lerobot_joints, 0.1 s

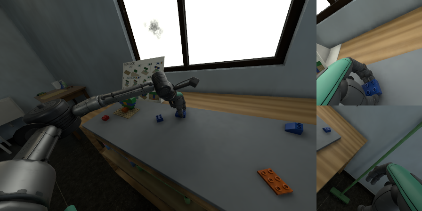R joints 147 104 -76 120 99 -99 13, 403 -425 220, 0 0 -100, 100 8 0, 54, tips 15 12 124, 24 81 126, 7 81 125, -10 40 66, -21 39 59. L joints 124 63 -98 109 65 -70 71, 634 244 38, 2 -12 -99, -96 -28 1, 28, tips 15 -23 124, 24 -65 126, 6 -67 125, -10 -40 66, -21 -39 59. Torso joints 70. Base. Head 35 12. Camera 254 54 345, 66 56 -50, 53 -82 -22
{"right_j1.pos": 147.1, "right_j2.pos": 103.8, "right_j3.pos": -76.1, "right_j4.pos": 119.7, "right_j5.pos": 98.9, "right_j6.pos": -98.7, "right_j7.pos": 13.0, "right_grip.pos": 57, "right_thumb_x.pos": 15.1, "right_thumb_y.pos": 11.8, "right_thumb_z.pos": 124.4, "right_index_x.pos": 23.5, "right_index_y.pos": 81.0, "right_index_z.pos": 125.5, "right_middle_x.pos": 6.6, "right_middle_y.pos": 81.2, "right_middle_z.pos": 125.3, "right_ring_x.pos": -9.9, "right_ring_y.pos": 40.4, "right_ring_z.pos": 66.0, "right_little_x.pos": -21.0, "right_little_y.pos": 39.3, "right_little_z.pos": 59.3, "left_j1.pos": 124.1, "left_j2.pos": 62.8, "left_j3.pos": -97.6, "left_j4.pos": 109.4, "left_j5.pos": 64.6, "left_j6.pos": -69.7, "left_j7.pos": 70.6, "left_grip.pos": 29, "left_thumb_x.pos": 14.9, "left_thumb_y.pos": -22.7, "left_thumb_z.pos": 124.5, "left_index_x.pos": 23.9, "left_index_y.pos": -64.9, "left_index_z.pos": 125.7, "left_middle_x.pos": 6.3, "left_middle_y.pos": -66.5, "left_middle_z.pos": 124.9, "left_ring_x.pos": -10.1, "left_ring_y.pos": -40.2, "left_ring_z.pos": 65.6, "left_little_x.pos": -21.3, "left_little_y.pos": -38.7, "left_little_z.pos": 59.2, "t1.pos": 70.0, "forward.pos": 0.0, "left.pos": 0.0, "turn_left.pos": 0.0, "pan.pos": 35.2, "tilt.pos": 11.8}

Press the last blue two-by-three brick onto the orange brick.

{"right_j1.pos": 147.1, "right_j2.pos": 103.9, "right_j3.pos": -76.1, "right_j4.pos": 119.7, "right_j5.pos": 99.0, "right_j6.pos": -98.7, "right_j7.pos": 13.0, "right_grip.pos": 57, "right_thumb_x.pos": 15.2, "right_thumb_y.pos": 11.6, "right_thumb_z.pos": 124.3, "right_index_x.pos": 23.5, "right_index_y.pos": 81.1, "right_index_z.pos": 124.9, "right_middle_x.pos": 6.6, "right_middle_y.pos": 81.7, "right_middle_z.pos": 125.2, "right_ring_x.pos": -10.0, "right_ring_y.pos": 40.4, "right_ring_z.pos": 65.4, "right_little_x.pos": -21.4, "right_little_y.pos": 39.3, "right_little_z.pos": 58.7, "left_j1.pos": 124.1, "left_j2.pos": 62.8, "left_j3.pos": -97.5, "left_j4.pos": 109.4, "left_j5.pos": 64.6, "left_j6.pos": -69.7, "left_j7.pos": 70.6, "left_grip.pos": 12, "left_thumb_x.pos": 17.0, "left_thumb_y.pos": -48.1, "left_thumb_z.pos": 117.6, "left_index_x.pos": 21.9, "left_index_y.pos": -53.1, "left_index_z.pos": 122.0, "left_middle_x.pos": 5.4, "left_middle_y.pos": -55.8, "left_middle_z.pos": 121.3, "left_ring_x.pos": -10.1, "left_ring_y.pos": -39.8, "left_ring_z.pos": 63.0, "left_little_x.pos": -20.6, "left_little_y.pos": -38.7, "left_little_z.pos": 56.6, "t1.pos": 70.0, "forward.pos": 0.0, "left.pos": -0.2, "turn_left.pos": 0.0, "pan.pos": 35.2, "tilt.pos": 11.8}
